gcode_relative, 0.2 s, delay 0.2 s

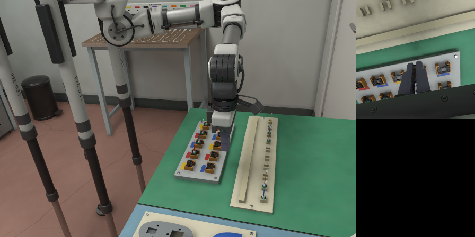R 638 -251 857, 1 0 -100, 0 -100 0, 5. Base. Camera 752 -934 1346, -29 82 -50, 95 29 -8

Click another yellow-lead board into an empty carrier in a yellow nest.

G91 G1 X-27.4 Y-17.9 Z-1.9 A0.0 B0.0 C0.0 S0.0
